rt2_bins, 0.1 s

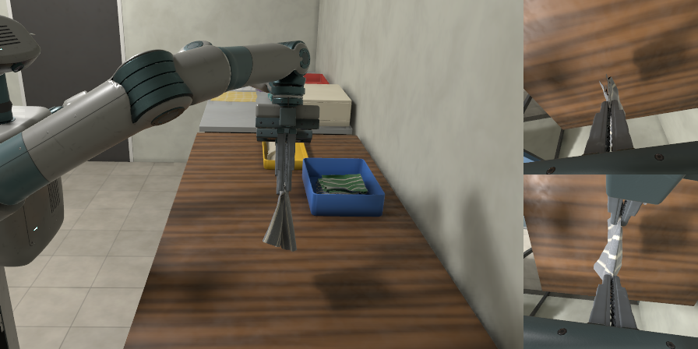R 666 -58 271, -1 -29 -96, 100 -2 0, 3. L 667 39 218, -1 -52 -85, 100 -2 0, 4. Base. Camera 613 -1010 676, 0 93 -37, 100 1 2

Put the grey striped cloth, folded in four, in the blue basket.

0 128 130 128 139 128 128 253 128 131 132 138 127 128 255 128 128 128
